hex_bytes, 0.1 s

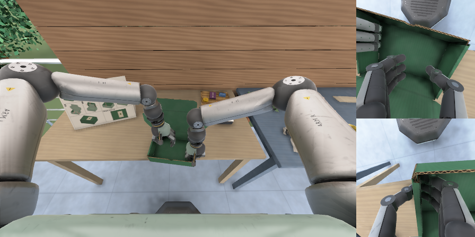R 96 638 275, 9 100 -1, -99 9 13, 4, tips 0 -5 142, 23 17 145, 0 17 145, -23 17 145. L -67 574 330, 16 98 -8, -99 15 -6, 43, tips 0 31 145, 23 -30 147, 0 -29 147, -23 -29 147. Base. Head 0 49. Camera 1462, 0 75 66, 100 0 0

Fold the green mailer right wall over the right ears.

77F8407FD7F97FE7DDFFF8008008008008008008008008008008008007C484D7CB8B98A26FEB77800800800800800800800800800800800800800800800800800
